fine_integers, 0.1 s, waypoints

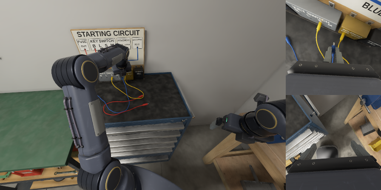R 376 -176 148, 34 0 -94, 0 -100 0, 110. L 561 437 92, 22 26 -94, 75 -66 0, 10. Base. Head 25 45. Camera 46 35 560, 64 30 -71, 43 -90 0
37568,-17576,14800,30911,71,5432,11000,56068,43672,9231,-26947,-12219,-4748,1044,0,0,0,4419,7855

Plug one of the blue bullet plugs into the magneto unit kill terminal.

37512,-17606,14810,30991,51,5402,11000,60808,35939,8164,-28627,-8783,-5011,39,-4,-1,-3,4376,7851
